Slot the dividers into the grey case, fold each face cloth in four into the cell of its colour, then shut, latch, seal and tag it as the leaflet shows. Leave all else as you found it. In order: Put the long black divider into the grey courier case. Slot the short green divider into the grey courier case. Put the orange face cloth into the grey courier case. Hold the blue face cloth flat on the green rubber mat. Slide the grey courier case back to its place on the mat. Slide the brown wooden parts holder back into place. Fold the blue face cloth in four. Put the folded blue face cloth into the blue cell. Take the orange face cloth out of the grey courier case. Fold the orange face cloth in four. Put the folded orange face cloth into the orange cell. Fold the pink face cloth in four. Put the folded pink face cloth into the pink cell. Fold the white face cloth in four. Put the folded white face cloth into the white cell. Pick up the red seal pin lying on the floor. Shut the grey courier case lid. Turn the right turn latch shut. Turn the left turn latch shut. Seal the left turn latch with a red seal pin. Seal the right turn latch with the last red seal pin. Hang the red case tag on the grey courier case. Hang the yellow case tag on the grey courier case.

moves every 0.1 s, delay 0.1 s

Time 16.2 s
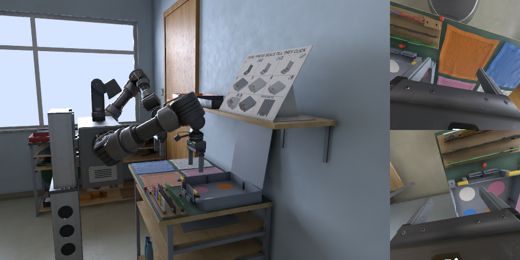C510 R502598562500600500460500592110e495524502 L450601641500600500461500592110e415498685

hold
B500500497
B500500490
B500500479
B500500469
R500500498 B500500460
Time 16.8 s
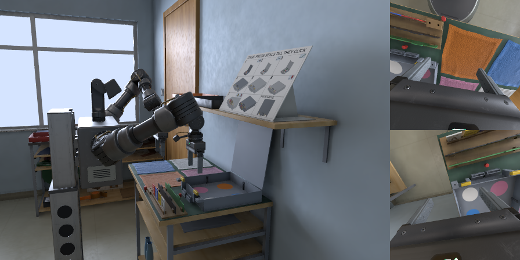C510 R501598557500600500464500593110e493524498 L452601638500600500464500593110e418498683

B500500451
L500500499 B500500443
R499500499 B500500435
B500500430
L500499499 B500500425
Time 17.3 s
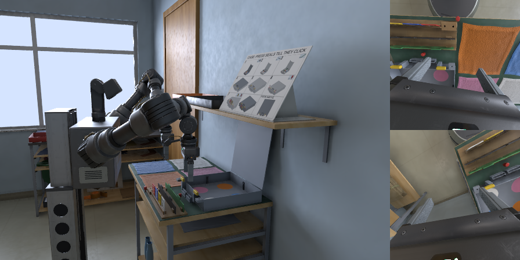C510 R492598528500600500487500599110e469524471 L463601618500600500487500599110e442498669

B500500422
B500500420
B500500420
B500500420
B500500423
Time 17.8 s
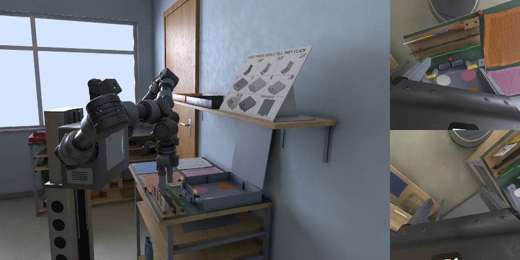C510 R473598498500600500514500599110e439524452 L470601593500600500514500599110e461498650

B500500425
B500500430
B500500435
B500500443
B500500451
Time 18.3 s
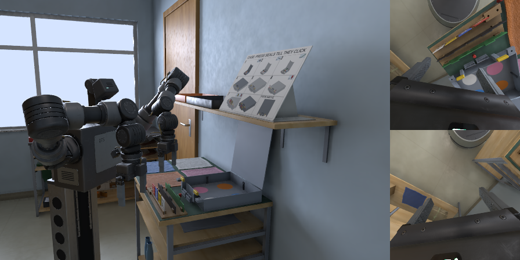C510 R445598473500600500541500591110e396524438 L469601565500600500542500591110e479498620

B500500459
B500500468
R501499501 B500500478
B500500489
R502500501 L501500502
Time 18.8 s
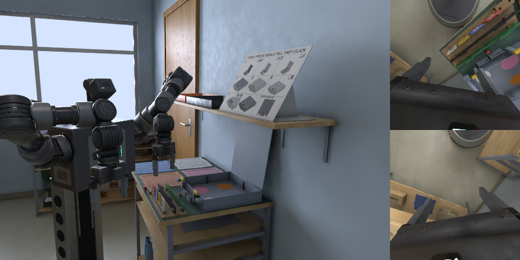C510 R434598466500600500551500586110e381524436 L467601555500600500551500586110e482498609

B500500499
B500500497
B500500495
B500500494
B500500493
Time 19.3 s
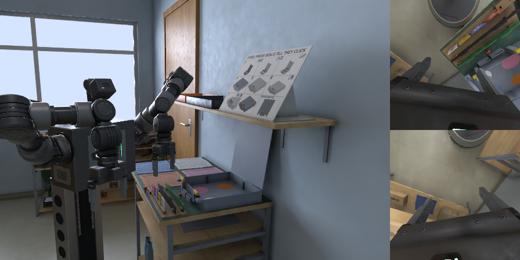C510 R433598466500600500552500586110e380524437 L467601554500600500552500585110e482498608

B500500491
B500500489
B500500488
B500500488
B500500487
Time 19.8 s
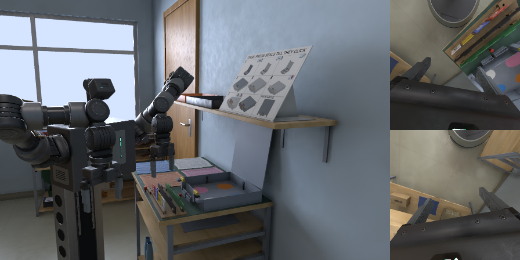C510 R428598463500600500555500583110e373524436 L466601550500600500556500583110e484498603

B500500485
B500500484
B500500484
B500500484
B500500483
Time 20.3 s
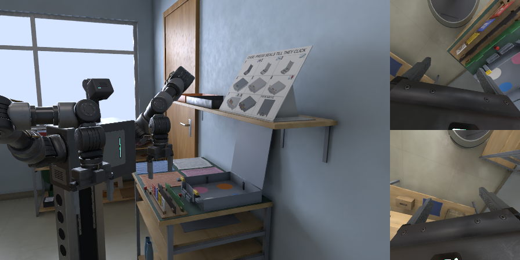C510 R421598460500600500560500580110e365524437 L464601545500600500560500580110e485498596

B500500482
B500500482
B500500482
B500500483
B500500483
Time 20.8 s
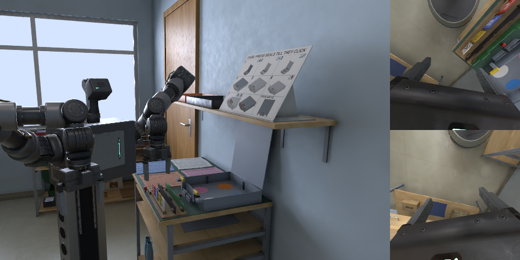C510 R413598458500600500565500576110e357524437 L461601540500600500565500576110e485498590

B500500483
B500500483
B500500484
B500500485
B500500486
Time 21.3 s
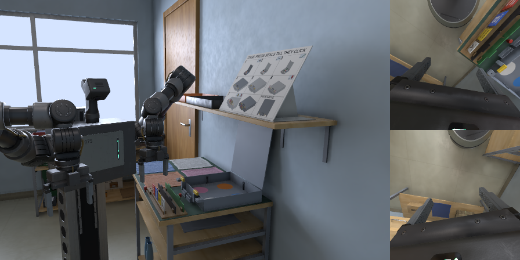C510 R405598455500600500570500571110e346524439 L458601534500600500570500571110e486498582

B500500487
B500500487
B500500488
B500500490
B500500492
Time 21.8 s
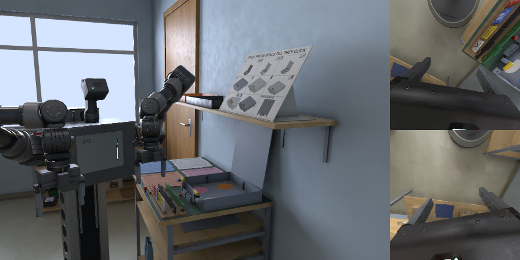C510 R400598454500600500573500568110e341524440 L456601530500600500573500568110e486498578

B500500493
B500500494
B500500496
B500500497
hold
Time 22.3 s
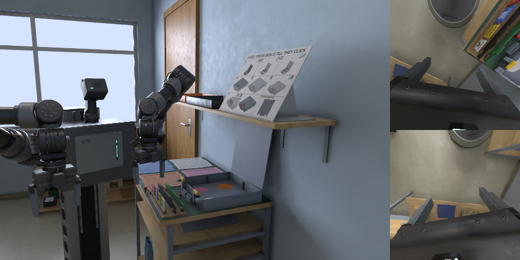C510 R397598454500600500574500567110e337524441 L455601528500600500575500567110e486498575

hold
hold
hold
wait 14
B498500500
B490500500
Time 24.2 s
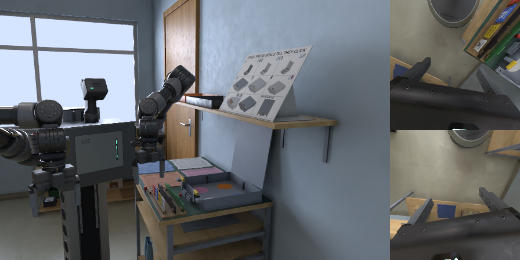C510 R397598454500600500574500567110e337524441 L455601528500600500575500566110e486498575

B479500500
B466500500
B456500500
B447500500
B442500500
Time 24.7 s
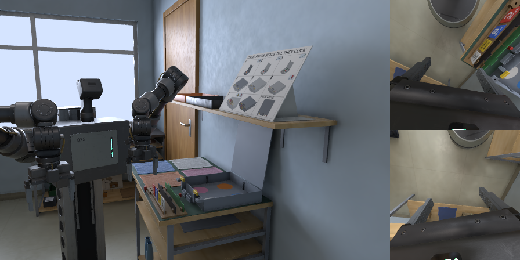C510 R386598466500600500575500567110e328524451 L444601541500600500575500566110e476498585

B438500500
B435500500
B435500500
B438500500
B443500500
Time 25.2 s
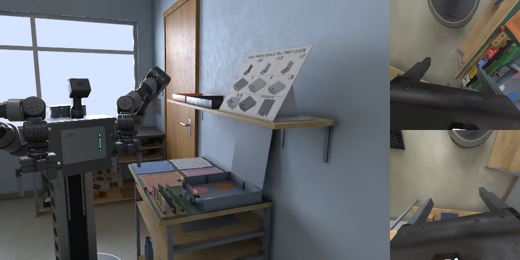C510 R360598494500600500574500567110e301524481 L419601569500600500575500566110e450498615

B450500500
B459500500
B470500500
B482500500
B493500501
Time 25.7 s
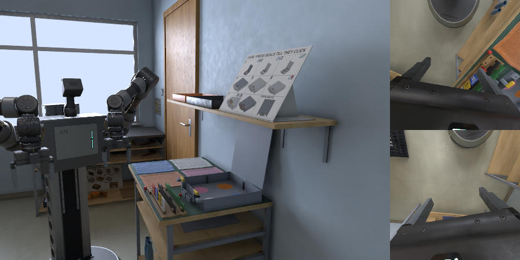C510 R347598509500600500574500567110e289524495 L406600584500600500575500566110e437498629

B499500505
B501500512
B501500521
R500499502 B500500529
B500500536
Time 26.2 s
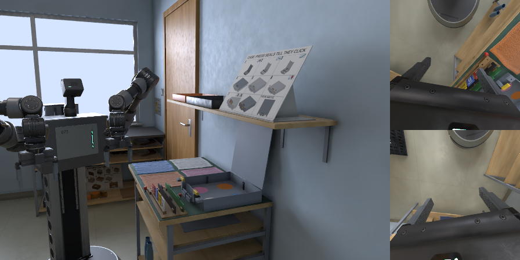C510 R353598510500600500571500570110e293524495 L408601587500600500572500570110e437498634

L501500501 B500500544
R501500500 B500500551
B500500557
R501499501 B500500563
B500500568
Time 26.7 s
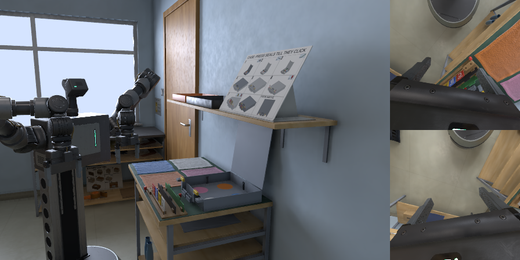C510 R376598517500600500557500582110e318524492 L416601604500600500558500582110e435498653

L500500501 B500500572
B500500576
R500500501 B500500579
B500500581
B500500583
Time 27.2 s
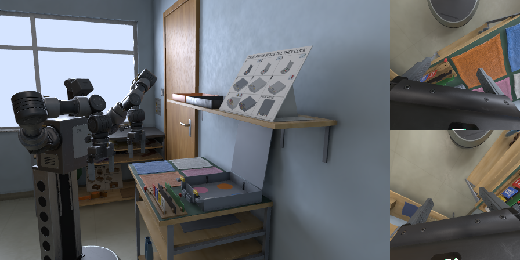C510 R408598537500600500532500595110e358524495 L422601631500600500532500595110e427498683

B500500583
B500500583
B500500583
B500500580
B500500577
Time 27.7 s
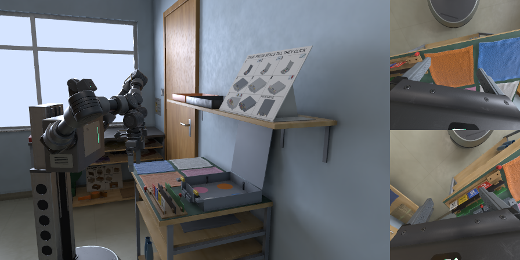C510 R434598567500600500501500600110e400524513 L419601661500600500502500600110e407498712

B500500575
B500500569
B500500564
B500500559
B500500554
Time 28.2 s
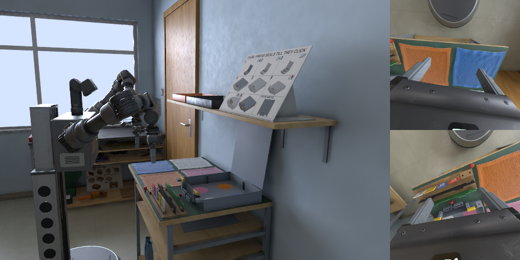C510 R449598601500600500473500596110e435524542 L408601686500600500473500596110e379498734

B500500546
R500500499 B500500539
B500500532
L500500499 B500500524
B500500515
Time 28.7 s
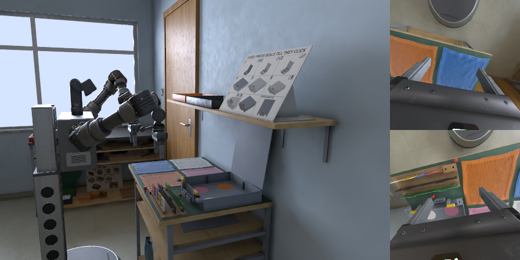C510 R453598618500600500460500592110e445524556 L400601697500600500461500592110e367498740

R500500498 L501500499 B500500507
B506500502
L500499499 B520500500
R501500501 B534500499
B540500499
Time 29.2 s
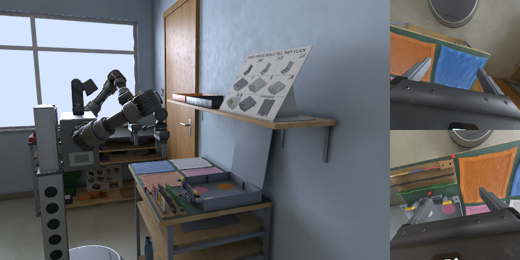C510 R457597621501600500458500591110e451524561 L403600700501600500459500591110e367498742

B534500500
B521500500
hold
hold
hold
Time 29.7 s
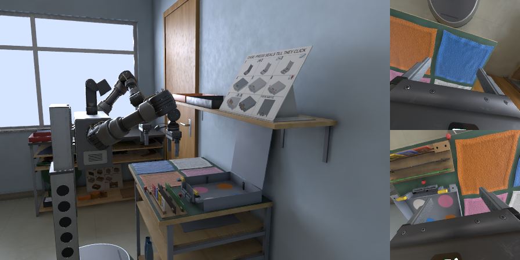C510 R469598627500600500459500591110e463524567 L415600705500600500459500591110e380498748

hold
hold
hold
hold
R498499499500500500460
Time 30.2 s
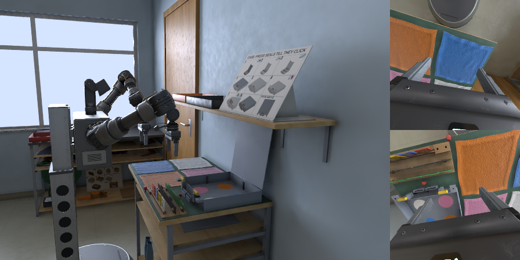C510 R469598627500600500459500591110e463524566 L415601705500600500459500591110e380498748

R500501499501498500460
R501504497501496499460e496497493
R500506493503493499460e493496487
R498507490504489498460e492498481
R498509488505486498460e493505475
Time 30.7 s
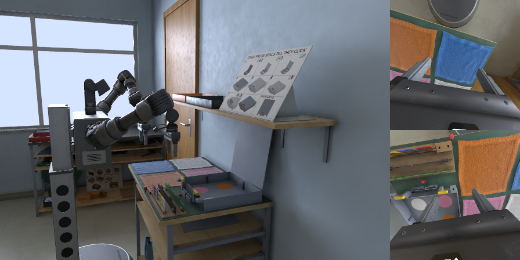C510 R469600625501600503452498588071e462523564 L415601705500600500459500591110e380498748

R498512486506484498460
R499513485506483497472
R499513485506483497500
R498512485506483497500
R497512485506483498500
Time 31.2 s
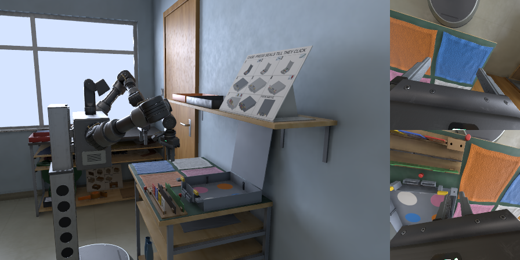C510 R468606617503599515426492567022e458532546 L415601705500600500459500591110e380498748

R497512485506483498500
R498513485506483497500
R498513485506483497500
R498512485506483498500
R497512485506483498500
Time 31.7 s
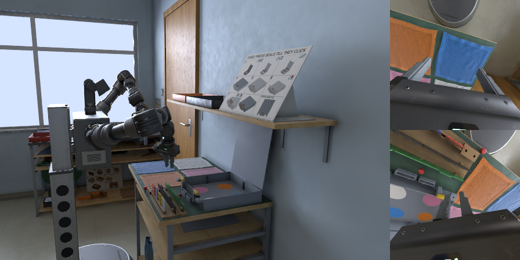C510 R467613609501596527409490540022e452544531 L415601705500600500459500591110e380498748

R497512485506483497500
R497512485506482497500
R497512485506482497500
R497512485506483498500
R498512485506483498500
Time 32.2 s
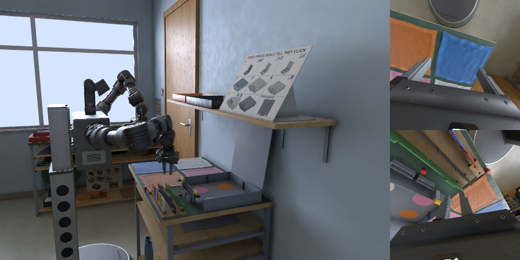C510 R466619602496593536401491512022e446553521 L415601705500600500459500591110e380498748

R497512485506483497500
R497512485506483497500
R497512484506483497500
R497512485506483497500
R497511486505485498500
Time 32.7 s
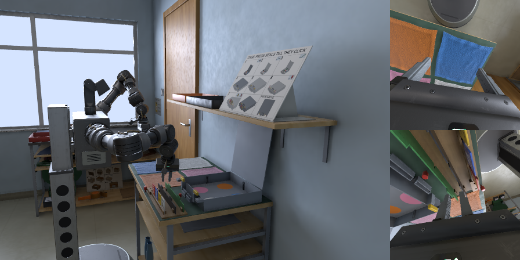C510 R464626593487589544403497477022e436563513 L415601705500600500459500591110e380498748

R497509488504487498500
R498506492503491498500
R498503495502494499500
hold
hold
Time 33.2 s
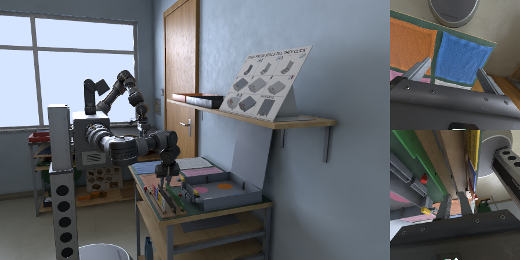C510 R463629589482587547407500463022e434566511 L415601705500600500459500591110e380498748

hold
R500503500
R500505500
R500510500
R500514500
R499519500
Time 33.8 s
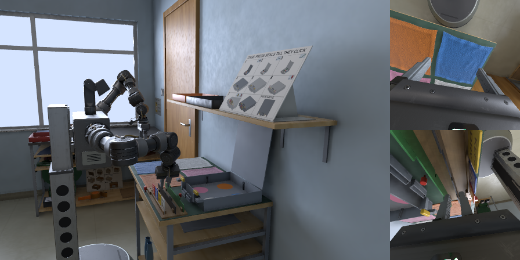C510 R463632589482587546407500463022e434566511 L415601705500600500459500591110e380498748

R499521500
R499520500
R500517500
R500511500500500500500
R500507500
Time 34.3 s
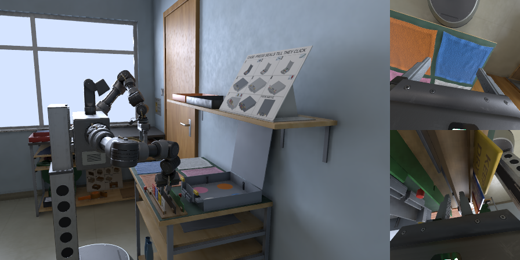C510 R463641589482587546407500463022e435567512 L415601705500600500459500591110e380498748

hold
hold
hold
R499500500500500500493
hold
hold
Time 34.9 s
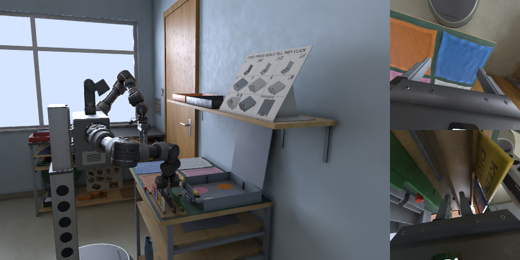C510 R463643589481587546407500463021e435568512 L415601705500600500459500591110e380498748

hold
R500500500500500500494
hold
R500500500500500500497
hold
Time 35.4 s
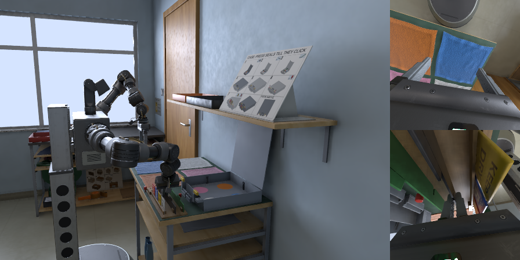C510 R463643589481587546407500463003e435568512 L415601705500600500459500591110e380498748

R500499500500500500497
hold
hold
R500500500500500500504
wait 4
R500496501
R500492501
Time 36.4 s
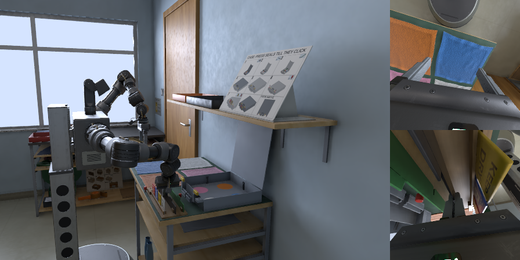C510 R463643589481587546407500463002e435568512 L415601705500600500459500591110e380498748

R500484500
R500477500
R500471500
R500467501
R502467502
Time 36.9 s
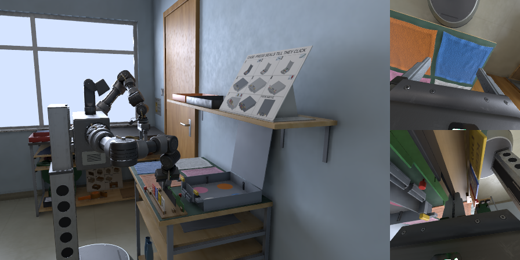C510 R463630589482587547407500463002e434566511 L415601705500600500459500591110e380498748

R507471504
R516481507
R524490510e519485515
R530496512e522483518
R533499513
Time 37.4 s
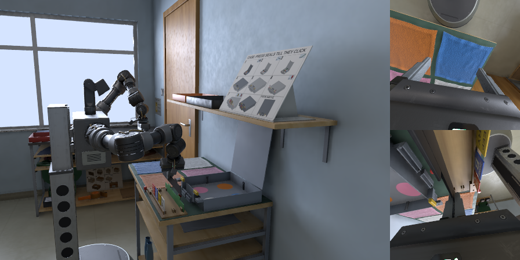C510 R472621593481587546407500462002e442560517 L415601705500600500459500591110e380498748

R533500513
R533500513
R533500513
R533500513
R533502513
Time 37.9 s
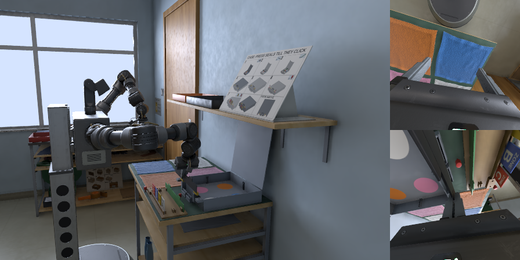C510 R488621599481586546407499462002e451555526 L415601705500600500459500591110e380498748

R533504513
R532506513
R531507512e519495529
R528507511e517495528
R523506509
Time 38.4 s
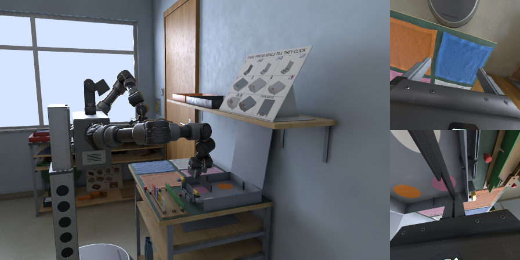C510 R505624606481586546407499462002e462553541 L415601705500600500459500591110e380498748

R516504507
R510503504
R505501501
hold
hold
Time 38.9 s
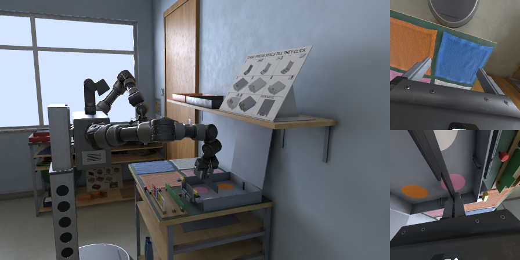C510 R511626608481587546407500463002e467552549 L415601705500600500459500591110e380498748

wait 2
R502500502
R505500503
R509501504
R514502506
R520503508
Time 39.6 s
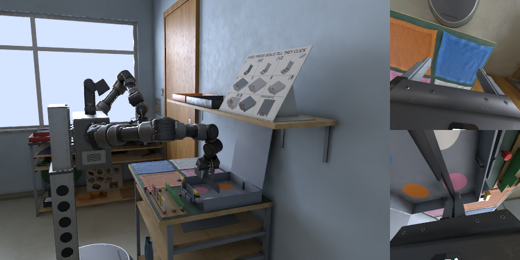C510 R514626610481586547407500463002e469552554 L415601705500600500459500591110e380498748

R523503510
R525503510
R525503510
R521503509
R517502507
